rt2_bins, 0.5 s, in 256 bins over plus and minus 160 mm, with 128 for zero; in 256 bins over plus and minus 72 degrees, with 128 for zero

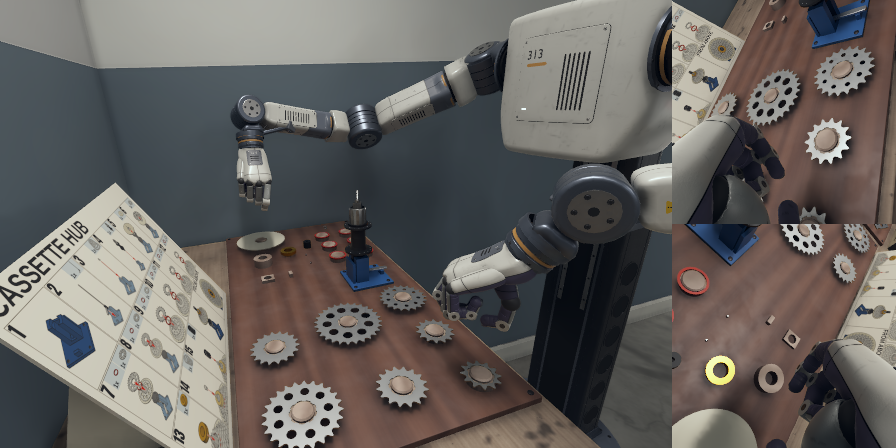R 632 -371 965, 5 -28 -96, 8 96 -28, 28, tips 16 18 106, 16 77 107, 6 44 75, -10 40 66, -22 39 60. L 464 172 902, 0 0 -100, -58 82 0, 10, tips 17 -29 106, 18 -65 107, 6 -43 74, -10 -40 66, -22 -39 59. Base. Camera 790 477 1210, -37 -87 -34, -91 40 -5

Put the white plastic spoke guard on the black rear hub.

0 126 109 55 126 134 140 182 128 128 128 128 128 128 128 128 128 128 128 128 128 128 128 128 128 128 128 128 128 228 128 128 128 128 128 128 128 128 128 128 128 128 128 128 128 128 128 128
